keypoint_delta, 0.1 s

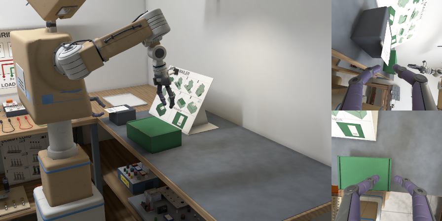R -3 454 1517, 17 98 11, 54 0 -84, 34, tips 0 -25 146, 0 25 147. L -350 575 1845, 92 23 -31, 22 -97 -7, 26, tips 0 22 146, 0 -21 147. Base. Camera 659, -1 30 95, 100 2 0

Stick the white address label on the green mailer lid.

R500500500498500503502500496t500500500i500500500 L485513503504490515511482512t500500500i500500500
